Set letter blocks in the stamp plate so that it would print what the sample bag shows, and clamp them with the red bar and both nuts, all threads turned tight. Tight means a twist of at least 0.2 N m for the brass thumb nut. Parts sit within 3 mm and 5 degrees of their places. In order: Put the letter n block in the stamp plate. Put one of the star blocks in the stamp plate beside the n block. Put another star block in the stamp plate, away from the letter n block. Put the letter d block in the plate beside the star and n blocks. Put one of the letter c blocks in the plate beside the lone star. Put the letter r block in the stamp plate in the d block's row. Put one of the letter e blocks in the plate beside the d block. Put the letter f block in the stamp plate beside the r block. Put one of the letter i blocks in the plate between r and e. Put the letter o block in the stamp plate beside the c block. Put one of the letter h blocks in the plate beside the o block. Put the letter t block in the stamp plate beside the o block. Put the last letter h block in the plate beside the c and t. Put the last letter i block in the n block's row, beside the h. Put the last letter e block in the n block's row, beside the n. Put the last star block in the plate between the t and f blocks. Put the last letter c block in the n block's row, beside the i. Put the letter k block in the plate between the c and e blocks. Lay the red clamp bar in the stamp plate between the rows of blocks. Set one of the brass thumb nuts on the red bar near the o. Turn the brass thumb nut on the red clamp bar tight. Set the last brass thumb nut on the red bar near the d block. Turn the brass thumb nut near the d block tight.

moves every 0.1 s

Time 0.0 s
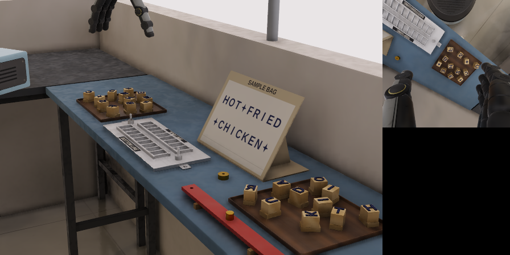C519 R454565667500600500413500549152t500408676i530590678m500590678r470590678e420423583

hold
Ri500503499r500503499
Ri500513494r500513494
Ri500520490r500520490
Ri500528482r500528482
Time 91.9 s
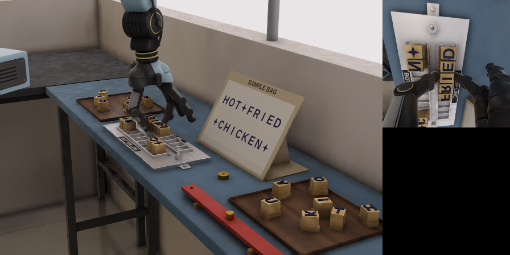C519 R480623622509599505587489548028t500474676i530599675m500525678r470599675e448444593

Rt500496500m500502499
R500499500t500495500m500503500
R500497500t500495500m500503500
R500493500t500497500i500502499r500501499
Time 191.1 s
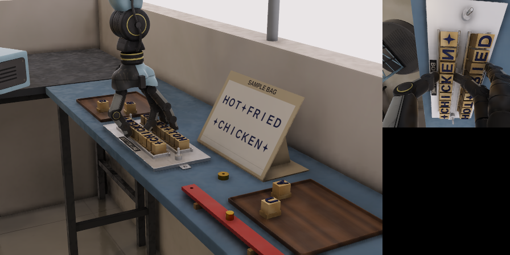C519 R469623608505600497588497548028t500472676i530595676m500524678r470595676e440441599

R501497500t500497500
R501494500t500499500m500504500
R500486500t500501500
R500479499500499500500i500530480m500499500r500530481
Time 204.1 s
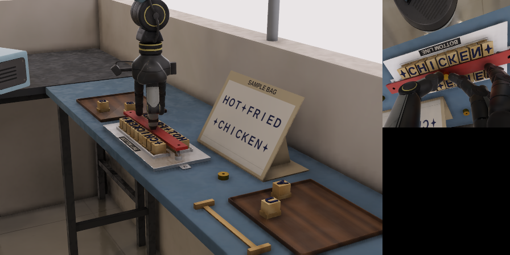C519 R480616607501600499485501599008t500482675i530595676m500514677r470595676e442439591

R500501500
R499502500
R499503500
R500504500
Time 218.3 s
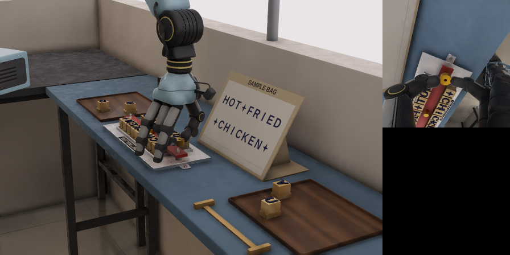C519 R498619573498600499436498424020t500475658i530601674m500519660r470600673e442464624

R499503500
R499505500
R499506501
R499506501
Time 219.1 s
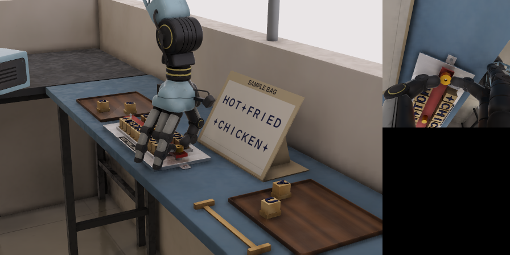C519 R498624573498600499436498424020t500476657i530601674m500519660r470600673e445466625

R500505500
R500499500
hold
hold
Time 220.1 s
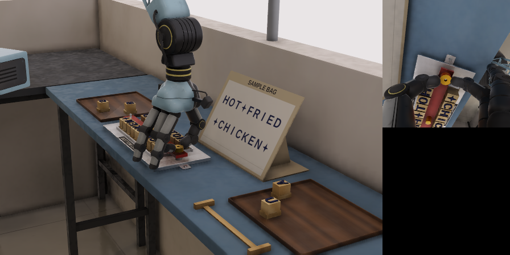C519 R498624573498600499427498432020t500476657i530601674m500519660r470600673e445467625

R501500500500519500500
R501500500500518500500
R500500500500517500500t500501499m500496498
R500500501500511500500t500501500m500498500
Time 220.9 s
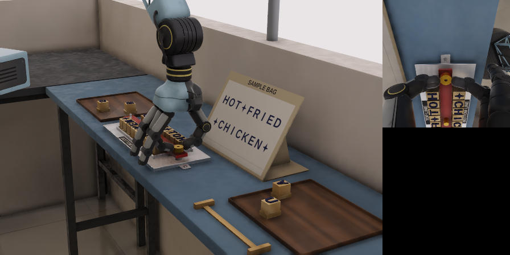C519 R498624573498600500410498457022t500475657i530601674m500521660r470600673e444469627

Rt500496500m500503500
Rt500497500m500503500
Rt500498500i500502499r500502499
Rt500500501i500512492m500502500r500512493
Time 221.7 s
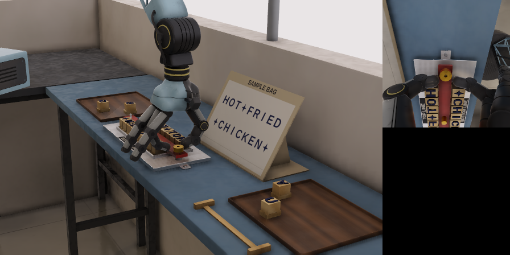C519 R496624576498600499412498453029t500473658i530619661m500525660r470618662e442469629

R484500494i500506495r500507495e497494497
R497500489i500503497r500504497
R510501487t500502499
R510501480i500503497
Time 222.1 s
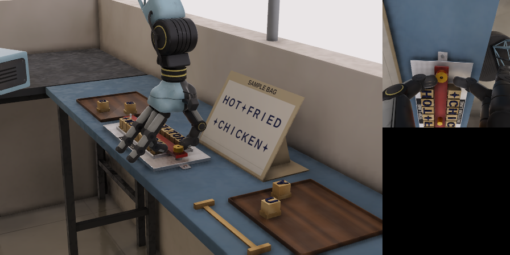C519 R496624572498600499413498452032t500469659i530620661m500525660r470624658e443468628

R504500477500501500500t500505498r500501499
R514500493t500507498i500505496
R527500511t500509497i500505496
R517500517t500504499
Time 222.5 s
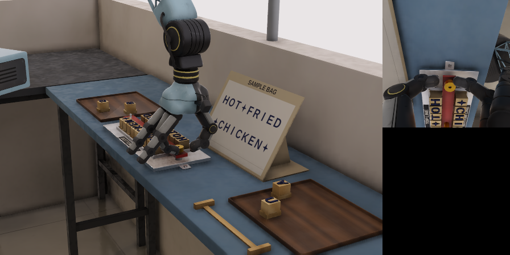C519 R503624571498600499412498452031t500474657i530624658m500528661r470624657e447471626

R495500513t500500499i500501499e490500509
R491500518t500498500i500501499
R495501521m500494498
R484500506t500499501m500492497
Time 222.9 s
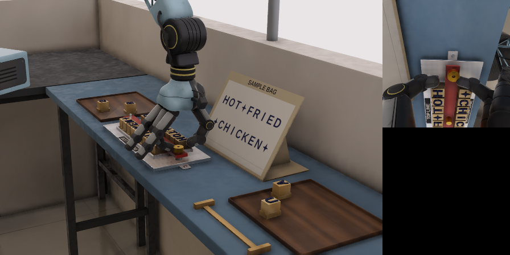C519 R499625578498600499412498452033t500473657i530623659m500529662r470625657e443471629

R471500487m500490497
R484499483i500502498m500496499
R506500486m500501500
R509501481m500502501
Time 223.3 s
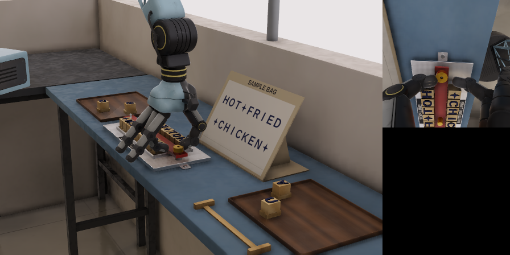C519 R496624572499600499412498452031t500469659i530623659m500523659r470625657e443468627

R504500478t500505498e513504493
R514500493t500507497i500503497e509509500
R527501511t500508497e505513506
R516500517t500504498
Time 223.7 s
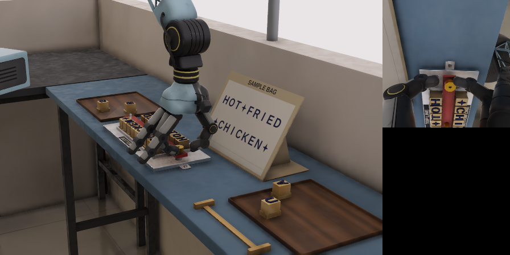C519 R503625571498600499412498452031t500474657i530622659m500528661r470625657e447471626

R495500513t500500501
R491500518t500499501
R496501521m500494498
R484500506t500499500m500492497
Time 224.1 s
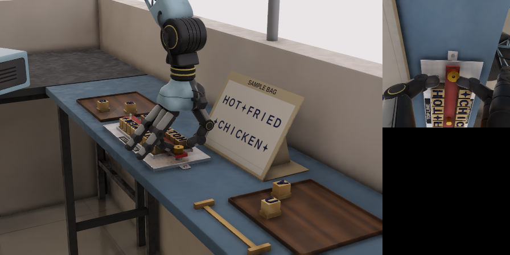C519 R500625578498600499412498452033t500474658i530622659m500530662r470625657e443470629

R471500488m500490496
R484499483m500496498
R506500486m500500501e509504496
R509501480m500502501
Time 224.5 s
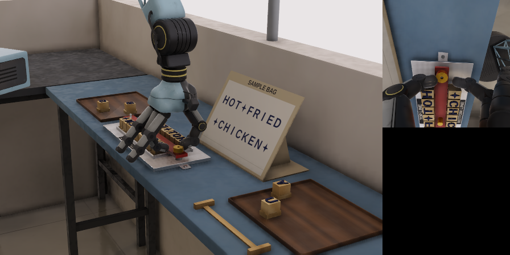C519 R496624572499600499412498452030t500469659i530622659m500523659r470625657e443468627

R503500478t500505498
R514500493
R527501511t500508497
R516500517t500504499
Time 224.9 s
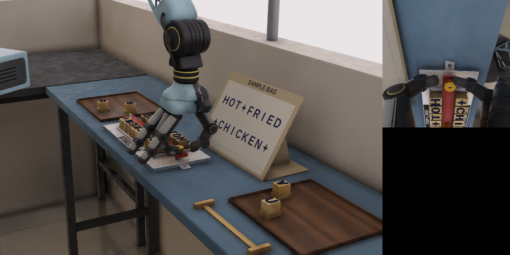C519 R502625571498600499412498452028t500473657i530622659m500525660r470625657e447471626

R495500513t500501500
R491500518t500499501
R495500521m500494498e486500512
R484500507m500492498e488495506
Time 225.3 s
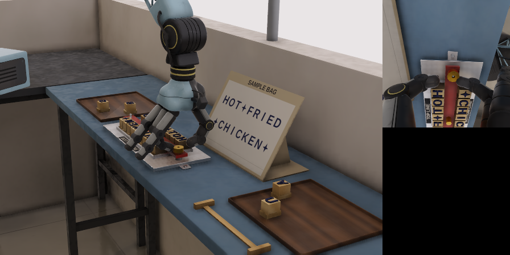C519 R499625578498600499412498452033t500474658i530622659m500530661r470625657e443470629

R471500488m500490497e494489496
R484499482m500496499
R506500486m500501500
R509501481
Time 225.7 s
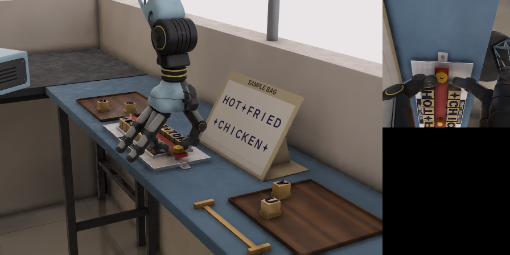C519 R496624572499600499412498452031t500469659i530622659m500523659r470625657e443468627

R504500478t500505498
R514500493t500506497
R527501511t500508497
R516501517t500504498
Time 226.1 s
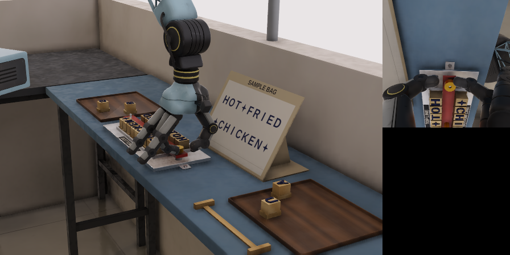C519 R503625571498600499412498452031t500474657i530622659m500528660r470625657e447471626

R494500514t500501500e489500509
R490500519t500499501e486498511
R496500521m500494499e487499510
R485500505m500492499e490494503
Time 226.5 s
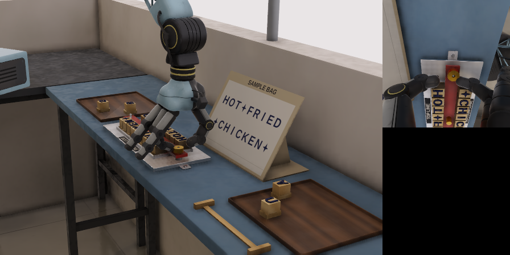C519 R500625578498600499412498452033t500474658i530622659m500530661r470625657e443471629

R471500487t500499500m500490498e495489495
R483499483m500496499
R506500486m500500499
R510501480t500505498m500502500
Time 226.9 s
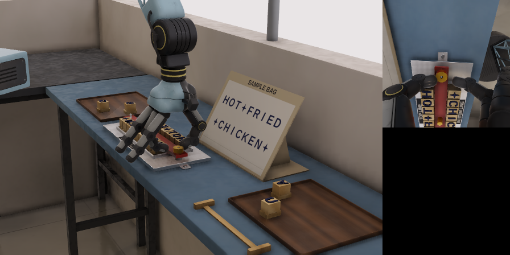C519 R495624573499600499412499452031t500469659i530622659m500523660r470625657e443468627

R504501478
R514500493t500507498
R527500511t500508497
R516500517m500501500
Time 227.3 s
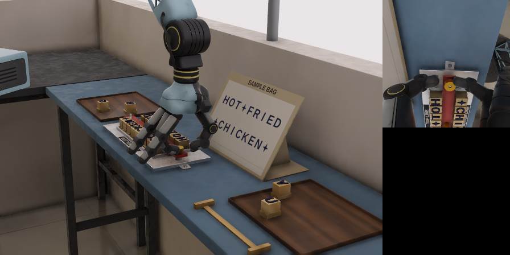C519 R503624571498600499412498452031t500474657i530622659m500528661r470625657e447471626

R494500514t500501500e490500509
R491501519t500499501m500495499e487499511
R497501521t500498501m500494499
R494501510m500492498
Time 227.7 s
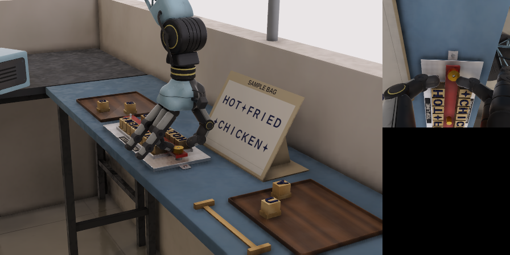C519 R500625578498600499412498452033t500474658i530622659m500530662r470625657e443471630

R487500497m500490497
R488499494m500492497
Rm500499500
Rm500502501
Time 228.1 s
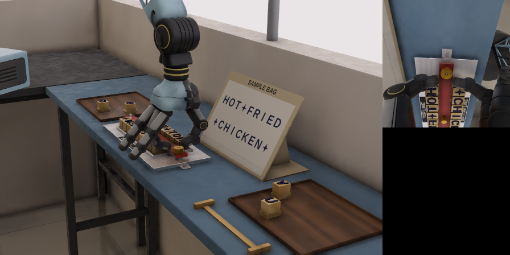C519 R496624576499600499412498452025t500473658i530622659m500522659r470625657e442469629

Rm500503501
R498500499
R490500495
R485500490m500501500
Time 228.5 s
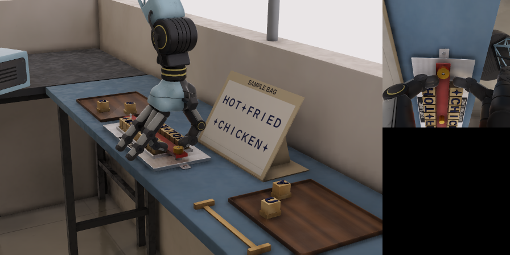C519 R494624575499600499412498452028t500472658i530622659m500524660r470625657e442468629

R496500488
R509501487
R510501480t500505498
R504501478t500506498e513505493
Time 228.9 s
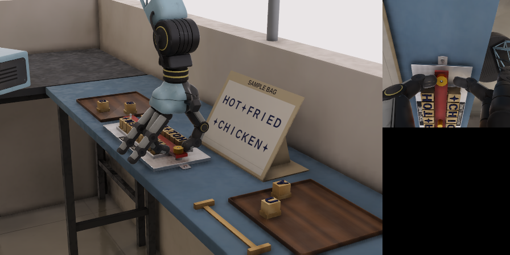C519 R497624570499600499412499452034t500468659i530622659m500525660r470625657e445468626

R514500493t500507498e509509499
R527501510t500509497e505513506
R516500516t500505498e497507508
R494500513t500501500
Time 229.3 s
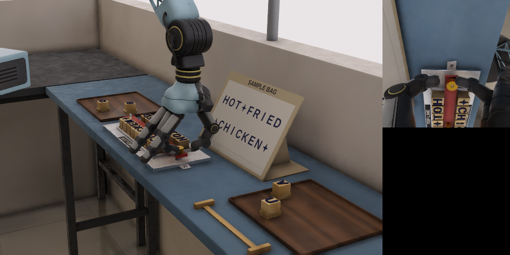C519 R503624571498600499412498452031t500475657i530622659m500529661r470625657e447472627

R490500519t500498501m500495499
R496501520t500498501m500494499
R485501506m500493498
R471500488m500491497
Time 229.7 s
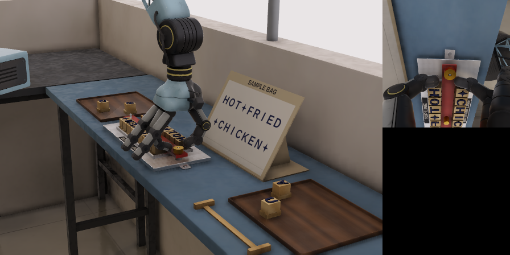C519 R498625577498600499412498452030t500473658i530622659m500527661r470625657e442470629

R483499483m500496499
R505499486m500500501e509503495
R510501480t500505498m500502501e513507495
R505501478t500506498
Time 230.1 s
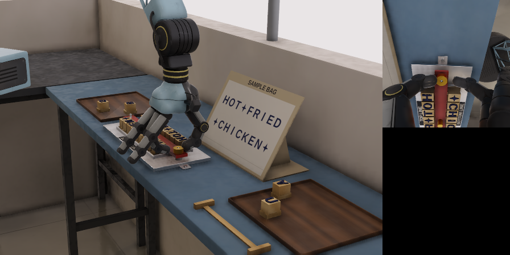C519 R497624570499600499412499452033t500468659i530622659m500524660r470625657e444468626

R515500493t500507498
R527501510t500509497
R516501516t500505498
R494500513t500500499
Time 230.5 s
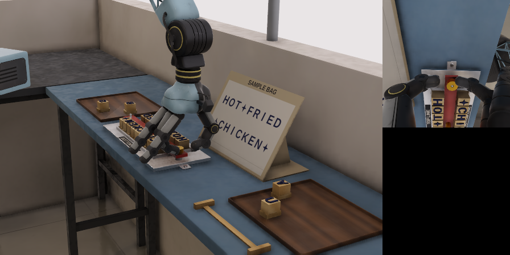C519 R503624571498600499412498452031t500475657i530622659m500529661r470625657e447471626

R490500519t500498501m500495499
R495500521
R484501506m500493498e489496505
R472500488m500491497e494491497
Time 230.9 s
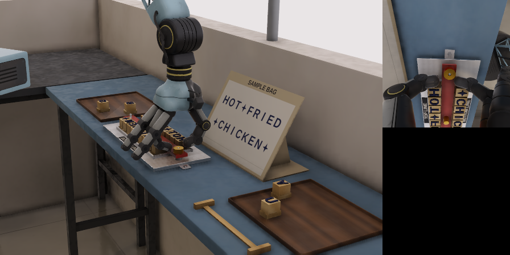C519 R496625576498600499412498452029t500473658i530622659m500525660r470625657e442470629

R484499483m500496499
R505499486m500501500
R508501480t500505498
R504501479t500506497
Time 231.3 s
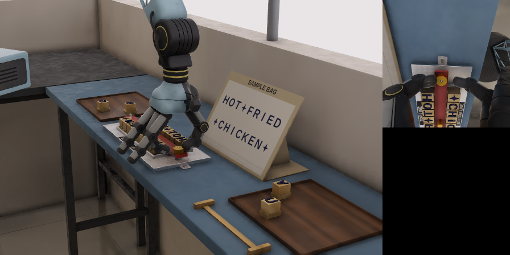C519 R496624570499600499412499452034t500467660i530622659m500525660r470625657e444468626

R515501493t500507497
R527501510t500509496
R516500517t500505499
R494500514t500500501
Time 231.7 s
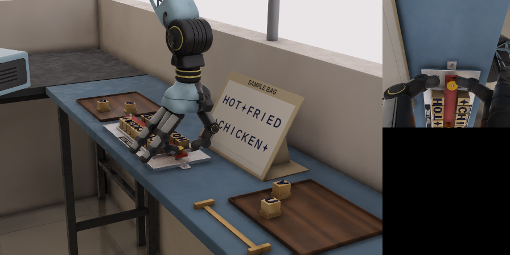C519 R502624572498600499412498452032t500475657i530622659m500530661r470625657e447471626

R490500518m500495499e487499511
R495501520t500498501m500494499
R484501506m500492498
R471500488m500491498
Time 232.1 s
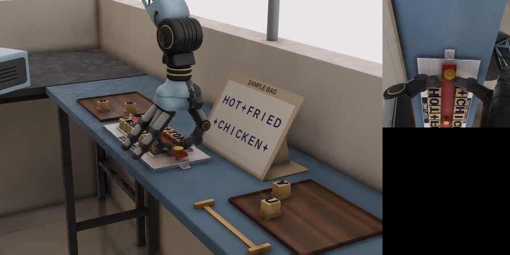C519 R496625576498600499412498452028t500473658i530623659m500525660r470625657e442470630

R484499483m500496499
R506500486m500501500
R509501480t500505498
R503501477t500506498
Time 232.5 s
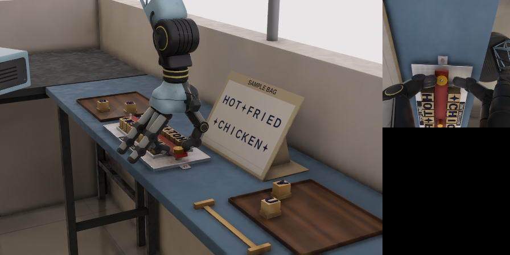C519 R496624570499600499412499452033t500468659i530623659m500524660r470625657e445468626

R505500487t500507498
R511502501500500501500t500509497
R508502512500496500500t500508497e496506508
R499501515500490500500t500501499
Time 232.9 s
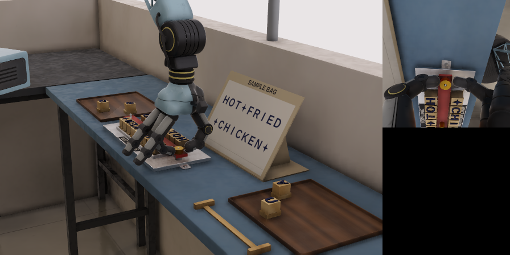C519 R499625571498600499414498448026t500475657i530623659m500525660r470625657e447470626

R495500510500478500500t500498500
R498500503500470500500t500497501
R500500499500478500500
hold
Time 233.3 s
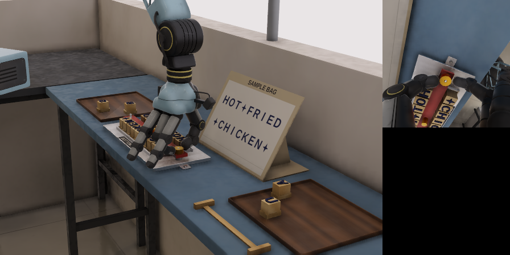C519 R498625572499600498435498424028t500473658i530623659m500525660r470625657e446467624

hold
hold
Rt500502500i500502498m500499500
Rt500506500m500495500
R500500501m500492500
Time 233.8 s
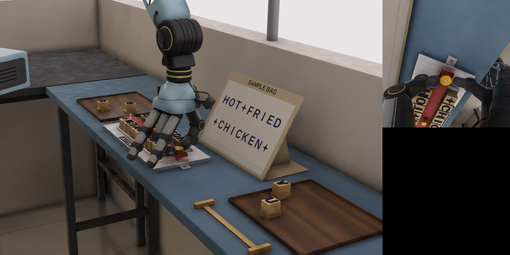C519 R498625573499600499435498424024t500475658i530622660m500522660r470625657e446467624

Rm500495500
R500500500t500499500m500499500
Rt500504497i500501499m500491495r500496503
Rt500511494i500497502m500481489r500493506
Rt500515491i500494505m500475484r500493506
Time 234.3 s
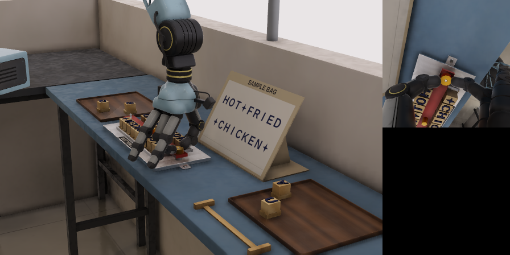C519 R498625573499600499435498424019t500477657i530618663m500519659r470620661e446467624

R500500500500501500500t500514492i500492506m500477486r500492506
R500500500500507500500t500516492i500494504m500476486r500492506
R500501500500513500500i500496503r500492506
R500501500500516500500i500499501r500492505
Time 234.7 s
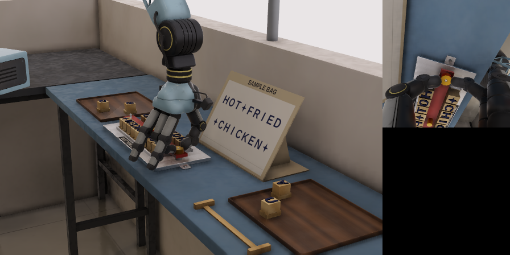C519 R498625573499600499426498433018t500478657i530607671m500519659r470611667e446467625

R500501500500517500500r500492505e498507508
R500501500500517500500m500475486r500492505
R500501500500517500500r500492505
R500501500500517500500
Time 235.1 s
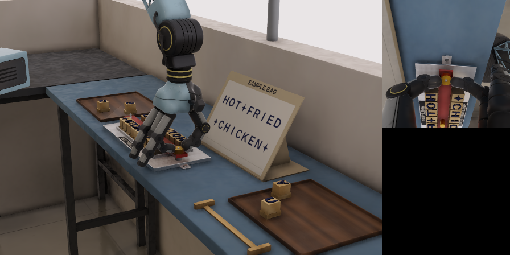C519 R498625573499600500412499453017t500479657i530609670m500519659r470602673e445469627

R500502500499517500500
R500502500499517500500
R500501500500517500500
R500502500500518500500
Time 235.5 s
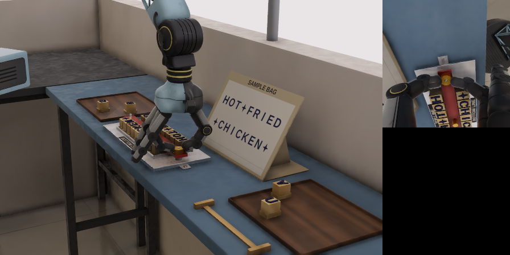C519 R498625573499600500403499476017t500479657i530609670m500519659r470599675e444471629

R500502500500516500500t500511494i500499500m500481490
R500502500500510500500t500504498i500499500m500493497
Rt500499500i500501500m500499500
Ri500501500m500501500
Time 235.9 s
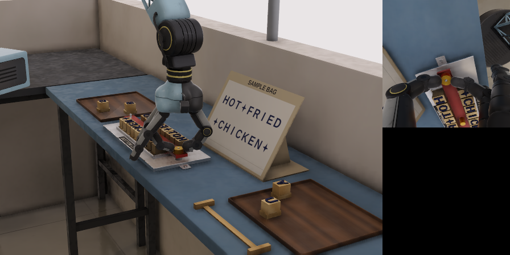C519 R498625573499600500401499488018t500478657i530608670m500519659r470599675e444471629

Rt500499500i500501500
Rt500499500m500501500
Rt500496500m500503500
Rt500495500m500504500
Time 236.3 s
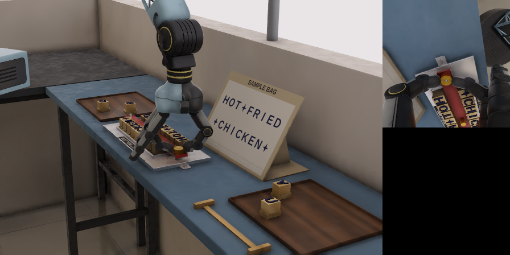C519 R498625573499600500401499488023t500476657i530609670m500522659r470599675e444472629

Rt500495500m500504500
Rt500497500i500504497m500502500r500506497
R500499500500498500500t500499501i500507495r500514491e499502502
R500499500500482500500m500500501r500514491e499498499
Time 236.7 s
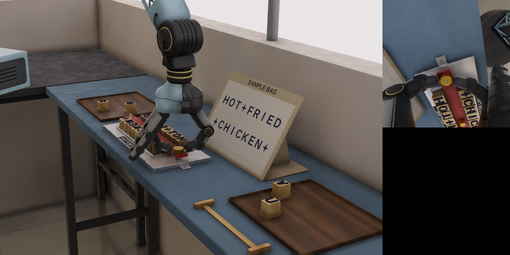C519 R498625573499600500401498484029t500472657i530611668m500525659r470608670e444472630

R500499500500465500500i500512490r500512491
R500499499500458500500r500513490
R500499499500458500500i500509492r500511491
R500500501500468500500e502493493
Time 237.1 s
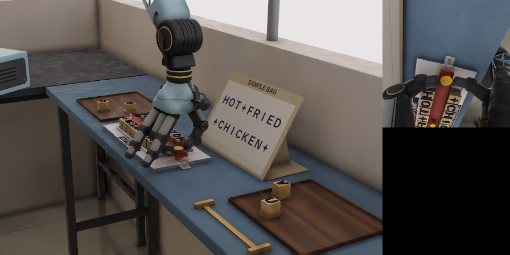C519 R498625573499600499428499431029t500472658i530618663m500525660r470622659e445468625

R500500500500483500500t500501500i500508493m500499500
R500500500500493500500t500504500m500496500
Rt500508500m500492500r500501499
Rt500510500m500495500
